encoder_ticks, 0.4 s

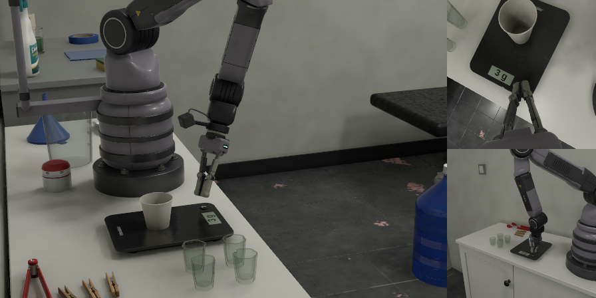R joints -39 57 144 -125 32 38, 245 86 59, 27 -35 -90, -76 -65 2, 2. Camera 1579 -246 571, -92 26 -30, 28 96 -3
1606,2695,3681,628,2414,2480,2

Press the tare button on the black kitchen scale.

1603,2507,3707,920,2361,2148,53
